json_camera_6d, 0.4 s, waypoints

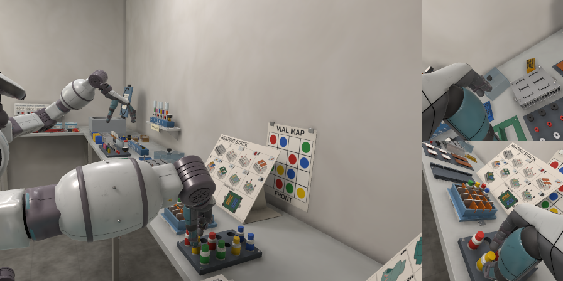R -37 264 778, -5 96 29, 30 -26 92, 13, tips 22 35 153, 23 82 155, 8 54 93. L -513 -118 1593, -5 99 16, -84 4 -55, 119, tips 22 14 152, 30 -130 154, 6 -130 154. Base. Camera 458, 5 -99 -16
{"right": {"position": [-0.037, 0.264, 0.778], "rotation": [-0.951, -0.135, 0.277, 0.304, -0.260, 0.916], "gripper": 0.013, "thumb": [0.022, 0.035, 0.153], "index": [0.023, 0.082, 0.155], "middle": [0.008, 0.054, 0.093]}, "left": {"position": [-0.513, -0.118, 1.593], "rotation": [0.546, 0.165, -0.821, -0.836, 0.043, -0.547], "gripper": 0.119, "thumb": [0.022, 0.014, 0.152], "index": [0.030, -0.130, 0.154], "middle": [0.006, -0.130, 0.154]}, "base": [0.000, 0.000, 0.000]}

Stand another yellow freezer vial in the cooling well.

{"right": {"position": [-0.037, 0.265, 0.779], "rotation": [-0.951, -0.134, 0.278, 0.305, -0.261, 0.916], "gripper": 0.007, "thumb": [0.022, 0.040, 0.153], "index": [0.024, 0.076, 0.155], "middle": [0.009, 0.054, 0.093]}, "left": {"position": [-0.513, -0.118, 1.593], "rotation": [0.545, 0.165, -0.822, -0.836, 0.043, -0.547], "gripper": 0.119, "thumb": [0.022, 0.014, 0.152], "index": [0.030, -0.130, 0.154], "middle": [0.006, -0.130, 0.154]}, "base": [0.000, 0.000, 0.000]}
